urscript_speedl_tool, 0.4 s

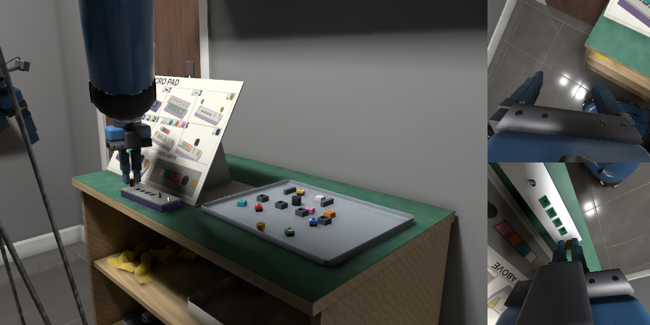R -266 284 954, 0 100 0, -87 0 -49, 14. L -544 181 994, 0 88 47, 87 24 -43, 94. Camera 329, 0 25 97, 100 0 0

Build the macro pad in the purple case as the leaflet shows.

speedl(in_tool([-0.001, 0.000, 0.000, 0.00, 0.00, -0.22]), a=5) # right
rq_move(176) # right
speedl(in_tool([0.000, 0.000, 0.000, 0.00, 0.00, 0.00]), a=5) # left
rq_move(0) # left
